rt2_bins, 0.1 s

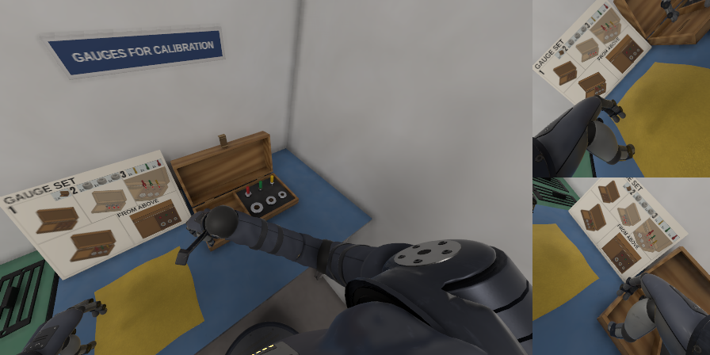R 458 23 102, 6 2 -100, 88 46 6, 50, tips 15 14 124, 24 79 126, 6 79 126, -10 40 66, -22 39 59. L 362 326 62, 9 -1 -100, -98 16 -9, 50, tips 15 -14 125, 24 -79 125, 6 -79 125, -10 -40 66, -22 -39 59. Base. Camera 122 -36 645, 64 -32 -70, -45 -89 0

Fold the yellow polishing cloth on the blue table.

0 119 145 128 128 127 125 122 128 128 128 128 128 128 128 128 128 128 128 128 128 128 128 128 128 128 128 128 128 123 128 128 128 128 128 128 128 128 128 128 128 128 128 128 128 128 128 128
